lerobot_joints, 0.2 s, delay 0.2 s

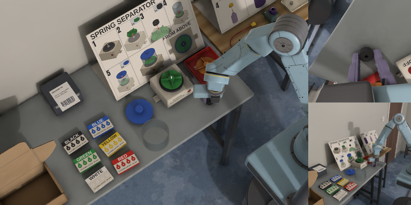R joints -7 30 25 126 -34 33 -102, 418 186 799, 0 1 -100, 58 82 1, 26. Torso joints 411. Camera -221 815 2521, 39 -23 -89, -57 -82 -4
{"j1.pos": -7.2, "j2.pos": 30.1, "j3.pos": 25.2, "j4.pos": 125.6, "j5.pos": -33.8, "j6.pos": 33.4, "j7.pos": -101.5, "grip.pos": 37, "t1.pos": 411.1}

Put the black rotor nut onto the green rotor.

{"j1.pos": -2.7, "j2.pos": 26.1, "j3.pos": 31.3, "j4.pos": 119.4, "j5.pos": -32.3, "j6.pos": 45.8, "j7.pos": -113.3, "grip.pos": 0, "t1.pos": 411.1}
